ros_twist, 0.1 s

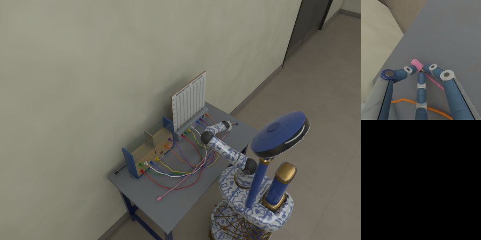R 462 -392 57, 18 -64 -75, -21 72 -67, 10, tips 0 -19 147, 15 5 149, -3 3 145. Base. Camera -265 1007 1768, 47 -50 -72, -75 -66 -3

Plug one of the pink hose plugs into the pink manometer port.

twist: {linear: {x: 0.085, y: 0.137, z: 0.048}, angular: {x: 0.08, y: 0.03, z: 0.79}}
gripper: {position: 0.010}
thumb: {thumb_x: 0.000, thumb_y: 0.000, thumb_z: 0.000}
index: {index_x: -0.009, index_y: -0.002, index_z: -0.007}
middle: {middle_x: 0.011, middle_y: -0.001, middle_z: 0.000}
cmd_vel: {linear: {x: 0.000, y: 0.000}, angular: {z: 0.00}}
